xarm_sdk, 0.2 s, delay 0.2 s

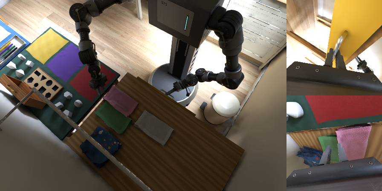R 637 -213 900, 33 21 -92, -94 0 -34, 22. L 319 117 707, 81 -46 -36, 41 0 91, 10. Base. Camera 775 355 1949, -25 -28 -93, -61 79 -8
right.set_servo_cartesian([636.7, -212.5, 900.1, -159.6, 11.3, -85.8])
right.set_gripper_position(170)
left.set_servo_cartesian([319.2, 117.3, 706.6, 111.5, 10.8, 64.4])
left.set_gripper_position(76)
base.move(0.0, 0.0, 0.0)

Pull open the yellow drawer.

right.set_servo_cartesian([635.4, -212.7, 900.8, -159.5, 11.3, -85.8])
left.set_servo_cartesian([253.0, 117.1, 709.5, 111.4, 10.9, 64.1])
left.set_gripper_position(0)
